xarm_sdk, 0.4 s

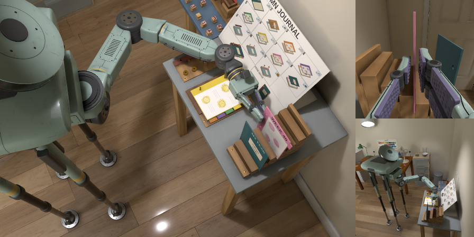R 764 -131 963, 25 -97 0, -97 -25 2, 13. Base. Camera 425 -567 2198, 5 37 -93, 98 -22 -3
arm.set_servo_cartesian([764.2, -130.5, 963.2, 97.8, -89.1, 6.9])
arm.set_gripper_position(91)
base.move(0.0, 0.0, 0.0)

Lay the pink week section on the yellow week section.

arm.set_servo_cartesian([764.2, -130.3, 963.2, 100.3, -89.1, 4.4])
arm.set_gripper_position(0)
base.move(0.1, 0.0, 0.0)
